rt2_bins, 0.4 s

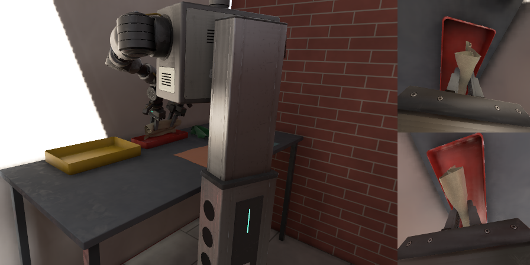R 674 -124 98, 21 28 -94, -88 -36 -31, 19. L 630 -10 97, 35 -7 -93, 88 36 31, 19. Base. Camera -736 520 448, 83 -49 -25, -50 -87 4

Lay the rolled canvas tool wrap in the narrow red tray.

0 124 126 111 128 128 128 232 124 126 111 128 128 128 233 128 128 128
